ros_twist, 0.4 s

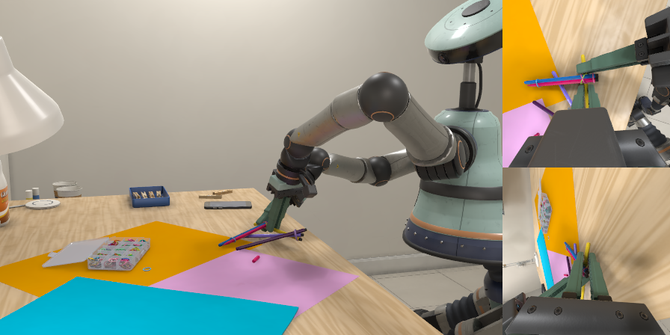R 446 303 29, 29 73 -62, -22 -57 -79, 11. L 408 323 34, 36 -15 -92, -38 -93 0, 7. Camera -229 1531 417, 49 -85 -17, -87 -50 0

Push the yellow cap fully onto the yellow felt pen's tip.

right_twist: {linear: {x: 0.019, y: -0.005, z: -0.002}, angular: {x: 0.00, y: 0.00, z: 0.00}}
right_gripper: {position: 0.011}
left_twist: {linear: {x: 0.000, y: 0.000, z: 0.000}, angular: {x: 0.00, y: 0.00, z: 0.00}}
left_gripper: {position: 0.000}
